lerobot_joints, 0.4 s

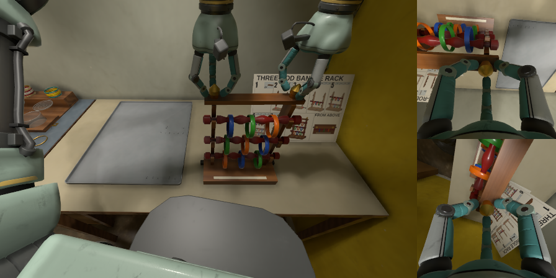R joints 132 27 -111 88 -91 113 -165, 481 -147 356, 0 0 -100, 100 5 0, 34, tips 0 -25 147, 22 12 147, -21 12 147. L joints 131 19 -104 91 -88 110 165, 447 61 356, 0 0 -100, -69 73 0, 34, tips 0 25 147, 21 -13 147, -22 -12 147. Torso joints 300. Base. Head 10 48. Camera 104 13 553, 66 12 -75, 17 -98 0
{"right_j1.pos": 132.5, "right_j2.pos": 27.3, "right_j3.pos": -110.6, "right_j4.pos": 88.4, "right_j5.pos": -90.6, "right_j6.pos": 113.0, "right_j7.pos": -165.0, "right_grip.pos": 24, "right_thumb_x.pos": 0.0, "right_thumb_y.pos": -24.8, "right_thumb_z.pos": 146.6, "right_index_x.pos": 21.8, "right_index_y.pos": 12.1, "right_index_z.pos": 146.6, "right_middle_x.pos": -21.3, "right_middle_y.pos": 12.5, "right_middle_z.pos": 146.6, "left_j1.pos": 131.1, "left_j2.pos": 19.1, "left_j3.pos": -104.0, "left_j4.pos": 91.1, "left_j5.pos": -87.7, "left_j6.pos": 110.5, "left_j7.pos": 165.1, "left_grip.pos": 24, "left_thumb_x.pos": 0.0, "left_thumb_y.pos": 24.6, "left_thumb_z.pos": 146.9, "left_index_x.pos": 21.5, "left_index_y.pos": -12.8, "left_index_z.pos": 147.0, "left_middle_x.pos": -21.7, "left_middle_y.pos": -12.4, "left_middle_z.pos": 146.8, "t1.pos": 299.7, "forward.pos": 0.0, "left.pos": 0.0, "turn_left.pos": 0.0, "pan.pos": 10.0, "tilt.pos": 48.0}

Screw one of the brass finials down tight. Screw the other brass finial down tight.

{"right_j1.pos": 132.5, "right_j2.pos": 27.3, "right_j3.pos": -110.6, "right_j4.pos": 88.4, "right_j5.pos": -90.6, "right_j6.pos": 113.0, "right_j7.pos": -164.8, "right_grip.pos": 7, "right_thumb_x.pos": 0.0, "right_thumb_y.pos": -17.4, "right_thumb_z.pos": 146.2, "right_index_x.pos": 16.8, "right_index_y.pos": 10.1, "right_index_z.pos": 146.7, "right_middle_x.pos": -14.6, "right_middle_y.pos": 9.0, "right_middle_z.pos": 146.3, "left_j1.pos": 131.1, "left_j2.pos": 19.1, "left_j3.pos": -104.0, "left_j4.pos": 91.0, "left_j5.pos": -87.7, "left_j6.pos": 110.6, "left_j7.pos": 165.0, "left_grip.pos": 7, "left_thumb_x.pos": 0.0, "left_thumb_y.pos": 17.3, "left_thumb_z.pos": 147.0, "left_index_x.pos": 16.8, "left_index_y.pos": -9.3, "left_index_z.pos": 146.0, "left_middle_x.pos": -14.2, "left_middle_y.pos": -7.9, "left_middle_z.pos": 146.0, "t1.pos": 299.7, "forward.pos": 0.1, "left.pos": -0.1, "turn_left.pos": 0.0, "pan.pos": 10.1, "tilt.pos": 48.0}
